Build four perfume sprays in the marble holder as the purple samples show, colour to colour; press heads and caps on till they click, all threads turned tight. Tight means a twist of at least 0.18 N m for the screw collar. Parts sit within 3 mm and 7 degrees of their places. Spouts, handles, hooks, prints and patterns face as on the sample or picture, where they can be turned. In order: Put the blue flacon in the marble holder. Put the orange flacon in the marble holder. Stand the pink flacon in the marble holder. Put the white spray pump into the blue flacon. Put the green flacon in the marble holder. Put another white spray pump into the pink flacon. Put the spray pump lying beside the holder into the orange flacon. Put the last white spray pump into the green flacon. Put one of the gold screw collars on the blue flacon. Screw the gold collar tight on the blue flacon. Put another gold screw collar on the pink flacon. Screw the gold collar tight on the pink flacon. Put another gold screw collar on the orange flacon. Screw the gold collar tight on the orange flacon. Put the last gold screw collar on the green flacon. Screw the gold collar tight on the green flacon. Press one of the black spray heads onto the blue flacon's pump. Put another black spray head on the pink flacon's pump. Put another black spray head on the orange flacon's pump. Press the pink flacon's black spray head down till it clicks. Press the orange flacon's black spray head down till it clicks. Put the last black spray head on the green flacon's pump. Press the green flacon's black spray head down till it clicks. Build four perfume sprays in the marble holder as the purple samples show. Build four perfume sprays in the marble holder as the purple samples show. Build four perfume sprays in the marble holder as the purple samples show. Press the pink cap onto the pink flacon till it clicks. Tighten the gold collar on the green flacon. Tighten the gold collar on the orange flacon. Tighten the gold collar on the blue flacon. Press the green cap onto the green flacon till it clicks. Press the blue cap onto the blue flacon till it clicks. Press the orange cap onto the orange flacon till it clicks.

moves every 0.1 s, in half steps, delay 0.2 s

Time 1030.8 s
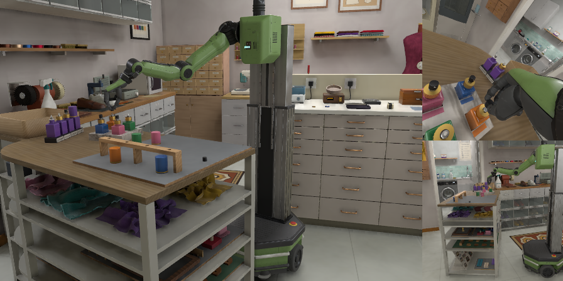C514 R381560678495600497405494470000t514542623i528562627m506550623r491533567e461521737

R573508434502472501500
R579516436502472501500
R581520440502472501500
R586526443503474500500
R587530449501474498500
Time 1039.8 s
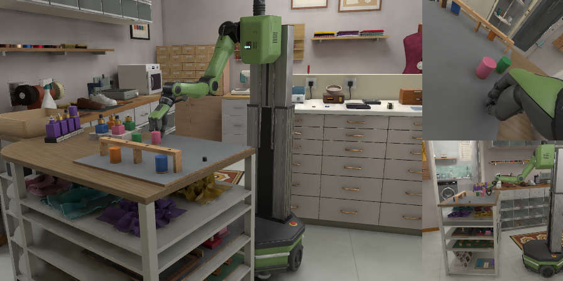C514 R440587645500600500440500420003t515540623i524555625m505561626r490536563e493540726

R429442514497516505500
R423444519497518505500
R416446526498520503500
R414452533498522503500
R412456539498522503500
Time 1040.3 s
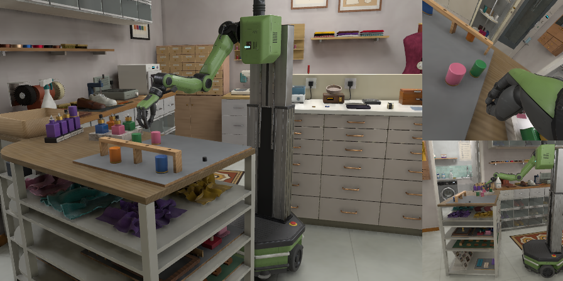C514 R425574648496600498431496427003t515540623i524555625m505561626r490536563e485535726

R415460545498524503500
R416464551499524502500
R418468555499526502500
R423476558500526500500
R429482560500524500500
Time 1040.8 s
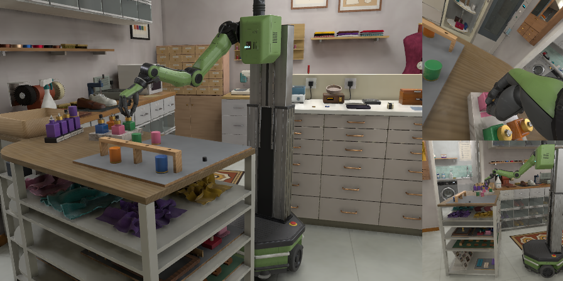C514 R403564657494600497418493443003t515540623i524555625m505561626r490536563e473528729

R437488559500522500500
R447494555501522498500
R456500550500518497500
R463502542500516500500
R473506535500512500500
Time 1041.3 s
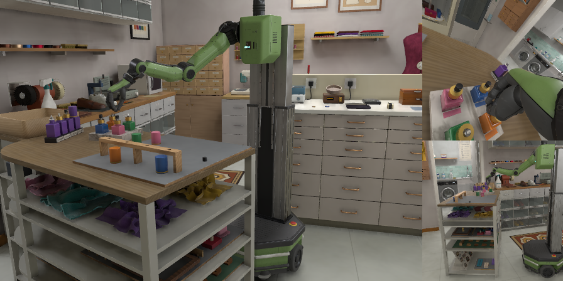C514 R386560672494600498408494461003t515540623i524555625m505561626r490536563e464521734

R481506528501510498500
R490502515
hold
hold
hold
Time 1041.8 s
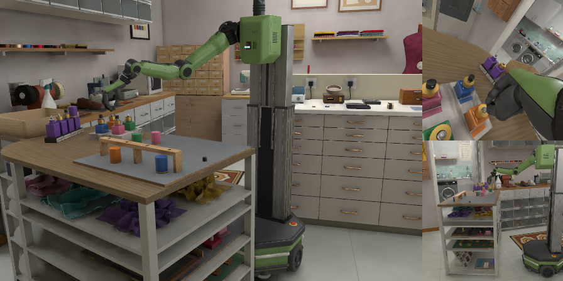C514 R379561680496600499404495471003t515540623i524555625m505561626r490536563e460519736

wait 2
R504504498499500502500
R505508496499498502500
R505510496
R502508497
R501506498
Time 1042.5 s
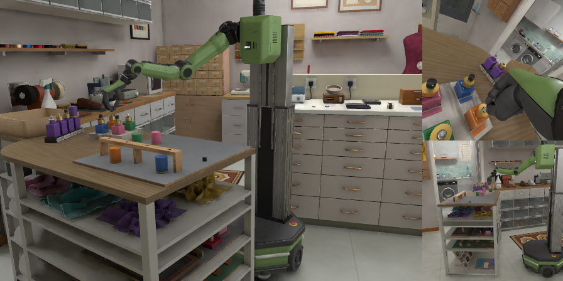C514 R380561679495600498405494470003t515540623i524555625m505561626r490536563e461520737

hold
hold
R500500500
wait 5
R501498498
hold
hold
hold
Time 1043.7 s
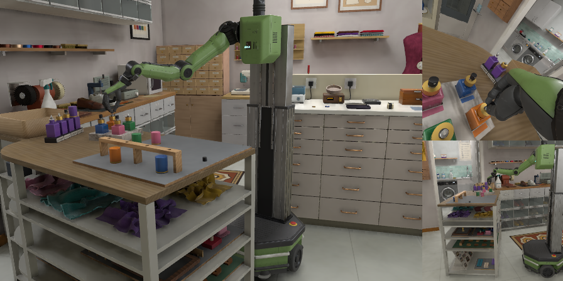C514 R380563679495600498405494470003t515540623i524555625m505561626r490536563e461520736

R500502500
R500504500
R500506500
R500506500
hold
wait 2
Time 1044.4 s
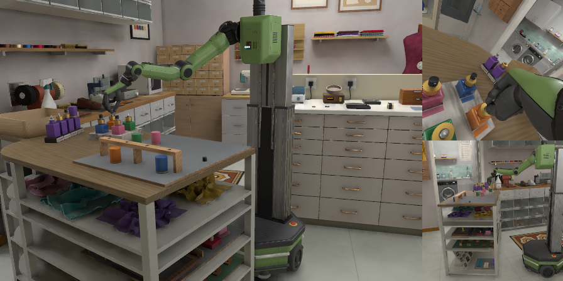C514 R380563679495600498405494470003t515540623i524555625m505561626r490536563e461520736

R500508500
R500510500
R500512500
R498514499
R498514499501500498500
